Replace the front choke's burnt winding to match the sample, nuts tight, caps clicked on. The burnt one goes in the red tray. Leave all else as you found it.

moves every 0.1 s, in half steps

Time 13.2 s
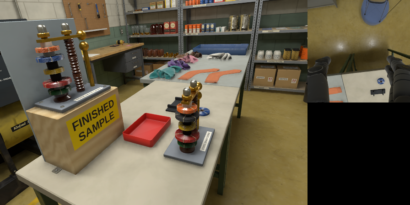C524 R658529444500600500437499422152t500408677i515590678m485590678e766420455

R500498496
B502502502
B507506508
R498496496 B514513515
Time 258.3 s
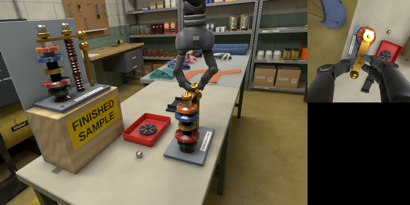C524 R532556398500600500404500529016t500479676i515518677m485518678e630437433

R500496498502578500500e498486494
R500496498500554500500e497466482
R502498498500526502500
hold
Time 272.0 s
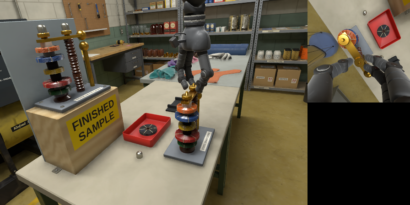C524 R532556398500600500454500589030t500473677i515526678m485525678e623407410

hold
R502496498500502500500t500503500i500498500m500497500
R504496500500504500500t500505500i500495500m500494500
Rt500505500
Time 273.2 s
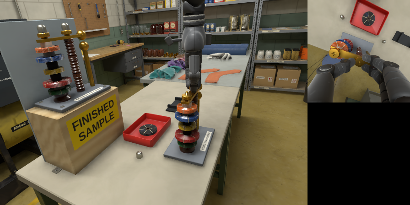C524 R531556398500600500524500597017t500479676i515518677m485519678e624411415

R500496498502594502500
R500496498502596502500e501518516
R502496498500596500500
R502496498500594500500
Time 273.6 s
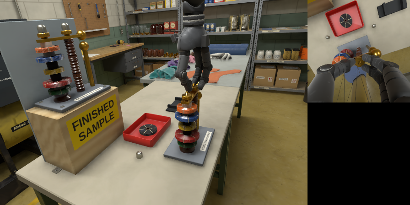C524 R531556398500600500583500556016t500479676i515518677m485519678e625415418

R502496498500594500500
R502496498500596502500
R502496498502596502500
R502496498502596500500e501520514
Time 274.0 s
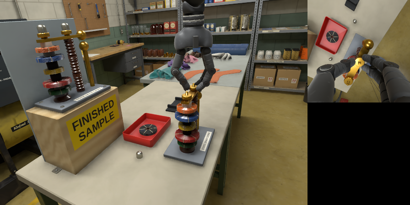C524 R531556398500600500599500488016t500479676i515518677m485519678e627420422

R502496498500596500500
R502496498500596500500
R504496498500596500500
R504496496500596502500e503520514
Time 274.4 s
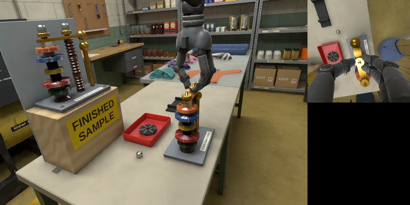C524 R531556399500600500567500425016t500479676i515518677m485518678e628424425

R504496496502596502500
R504496496502594500500
R502496496500594500500
R502496496500596500500
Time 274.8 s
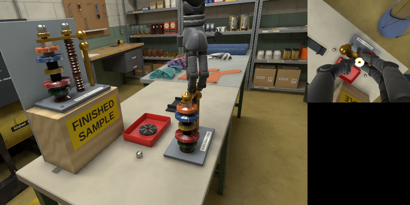C524 R532556399500600500500500400016t500479676i515518677m485518678e629428427

R504496496500596500500
R502496496500596502500
R502496496500596502500
R502496496500596500500e503518510
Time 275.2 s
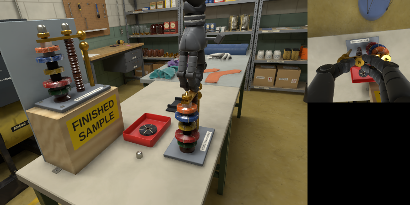C524 R532556399500600500434500425016t500479676i515518677m485518678e630432430

R502496494500596500500
R502496494500594500500
R502496496500596500500
R502496496500596500500
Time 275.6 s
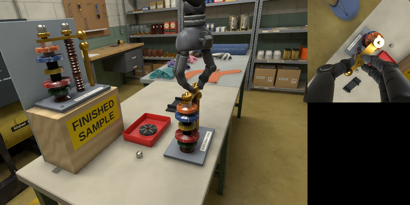C524 R532556399500600500401500487016t500479676i515518677m485518678e630436432

R500496494502596502500
R500496494502592502500e500502502
R500496496500582500500e497472486
R500496496500562500500e499476488
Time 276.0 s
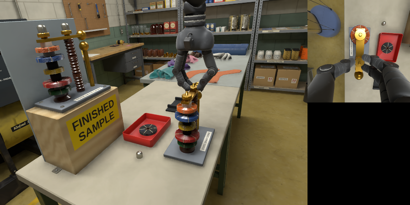C524 R532556398500600500412500547016t500479676i515518677m485518678e629434431

R502494496500532500500
R502496498500510502500
hold
hold
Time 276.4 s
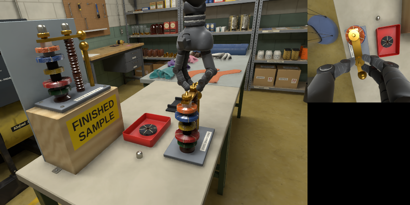C524 R532556398500600500424500565016t500479676i515518677m485518678e630433431

R502496496500498500500t500509497i500494498m500492497
R500496496500496500500t500502499i500499499m500498499
R502496496500490500500t500499500i500501500m500501500
R502496498500482500500t500498500i500502500m500502500
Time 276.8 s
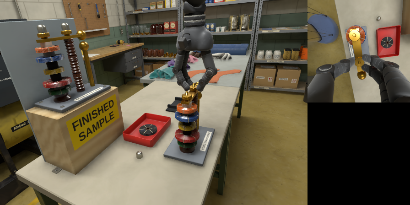C524 R532556398500600500421500562019t500478677i515519678m485519678e630433430

R502496498500462500500t500497500i500503500m500503500
R502496498500438500500t500495500i500505500m500506500
R502496498500420500500i500505500m500506499
R502496498500410500500e499486492
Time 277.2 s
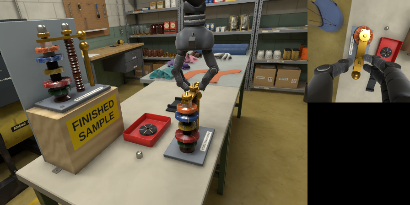C524 R532556398500600500403500524028t500473677i515523678m485525678e630431429

R502496500500404498500t500500499m500501500
R502496500500402498500t500501499
R502498498500404500500t500501500
R502498498500404500500
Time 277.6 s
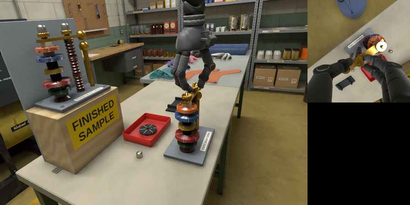C524 R532556398500600500412500453030t500473676i515525678m485526678e629427427

R502496500500404500500e497484488
R502496500500404500500
R500496498500404500500
R500496498500404500500
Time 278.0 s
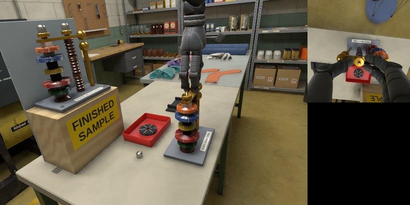C524 R532556399500600500466500406029t500473677i515525678m485526678e628423424

R500496498500406500500
R500498498500404500500e491482487
R502496496500404500500
R502496496500412500500
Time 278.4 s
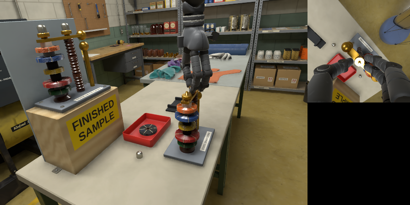C524 R531556399500600500536500407029t500473677i515525678m485526678e627418421

R502496496500428500500
R500496498500456500500
R502496498500482500500
hold
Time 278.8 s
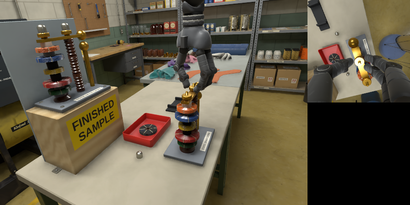C524 R531556399500600500567500426029t500473677i515525678m485526678e626417419

hold
R502498498500502500500t500502500i500498500m500497500
R500498498500504500500t500505500i500496500m500495500
Rm500495500
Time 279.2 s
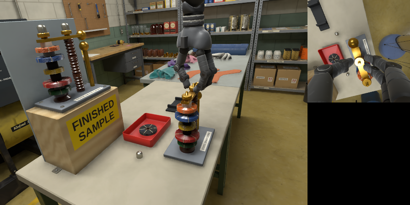C524 R531556399500600500566500425026t500475677i515524678m485523678e626417420

R502498498502502500500t500505500i500496500m500495500
R504498498502504500500t500502500i500501500m500495500
R502496496500508500500t500499500i500501500m500495500
R502496496500514500500t500505498i500497499m500497498
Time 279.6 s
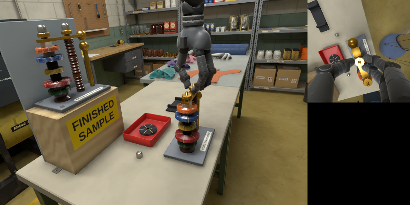C524 R531556399500600500564500423021t500477677i515523678m485519679e626417420

R504498498500522502500t500514495i500490497m500491496
R504498498500530502500t500516494i500489497
R504496498500534500500t500516494i500489497m500490497
R504496498500536500500t500518493i500488496m500488496
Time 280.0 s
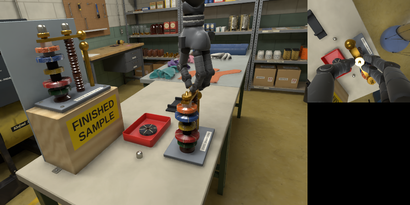C524 R531556399500600500546500411018t500479676i515521678m485518678e627419421

R504496496500536500500t500520492i500486495m500487495
R504496496500536500500t500522490i500485494m500485494e500508506
R504496496500536500500t500523490i500484494m500485494
R504496496500538500500
